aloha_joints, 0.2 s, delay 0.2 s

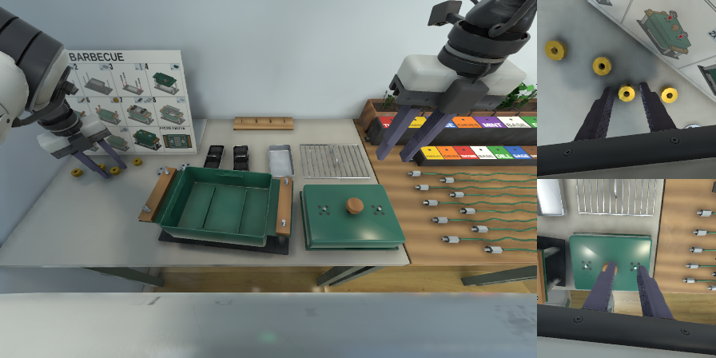R joints 125 55 -111 113 -69 90 61, 400 -249 1014, 0 0 -100, -11 -99 0, 36. L joints 101 3 127 66 62 62 -13, 515 491 816, 0 0 -100, 70 -71 0, 44. Torso joints 335. Base. Head 0 55. Camera 142 0 1293, 57 0 -82, 0 -100 0
[1.761, 0.046, 2.213, 1.151, 1.085, 1.080, -0.235, 0.34, 2.188, 0.954, -1.944, 1.980, -1.200, 1.570, 1.069, 0.28, 0.335, 0.000, 0.000, 0.000, -0.001, 0.960]

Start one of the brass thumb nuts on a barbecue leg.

[1.758, 0.045, 2.214, 1.151, 1.086, 1.078, -0.233, 0.00, 2.188, 0.953, -1.944, 1.980, -1.199, 1.570, 1.069, 0.28, 0.335, 0.000, 0.000, 0.000, -0.001, 0.960]
